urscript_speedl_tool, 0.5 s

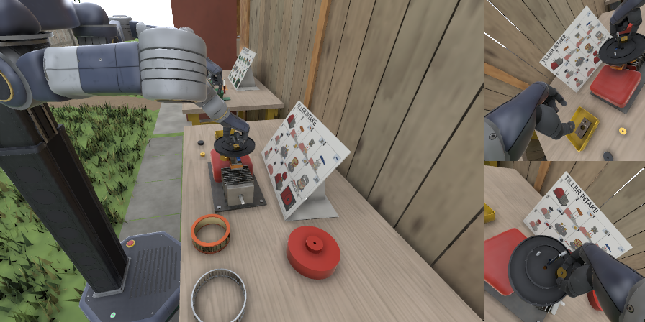R -16 387 673, -1 100 1, 92 1 39, 8, tips 14 32 124, 15 64 125, 7 44 68, -9 40 61, -21 40 55. L -126 283 993, 0 100 0, -98 0 22, 22, tips 15 -21 124, 16 -72 125, 6 -43 74, -10 -40 66, -21 -40 59. Base. Camera 606, 1 56 83, 100 -1 0

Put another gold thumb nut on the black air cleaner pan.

speedl(in_tool([0.001, 0.001, -0.001, 0.00, 0.01, 1.99]), a=5) # right
rq_move(255) # right
set_thumb([-0.004, -0.027, 0.009]) # right
set_index([-0.003, 0.024, 0.007]) # right
set_middle([0.000, 0.000, -0.002]) # right
set_ring([0.000, 0.000, -0.002]) # right
set_little([-0.001, 0.001, -0.003]) # right
speedl(in_tool([-0.001, 0.001, 0.000, 0.00, 0.00, 0.00]), a=5) # left
rq_move(198) # left
set_thumb([0.000, 0.000, 0.000]) # left
set_index([0.000, 0.000, 0.000]) # left
set_middle([0.000, 0.000, 0.000]) # left
set_ring([0.000, 0.000, 0.000]) # left
set_little([0.000, 0.000, 0.000]) # left
set_base([0.000, 0.000, 0.000])
